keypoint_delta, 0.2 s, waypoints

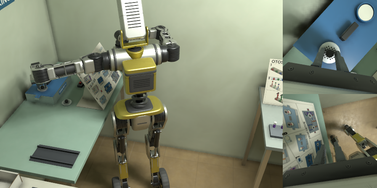R -147 1084 1750, 0 100 0, 98 0 -18, 26. L -681 1190 1653, -12 93 34, 96 1 29, 32. Base. Camera 2105, -1 61 79, 100 1 0

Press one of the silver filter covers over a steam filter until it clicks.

R500500500504501499495500500 L513481494501500501501500501 B500500500
